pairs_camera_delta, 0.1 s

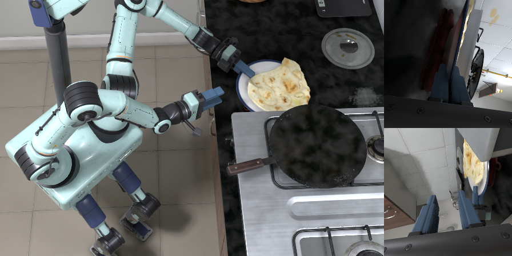R 84 -105 1764, 84 -37 39, -12 57 81, 34. L 210 -192 1976, 77 63 -11, 20 -40 -89, 8. Camera 1617, 2 -52 -85

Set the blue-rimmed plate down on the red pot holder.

R: position x=+0 y=+0 z=-1 | L: position x=+0 y=-1 z=-1 rotation rx=-0.7 ry=+0.9 rz=-0.5 grip=+15
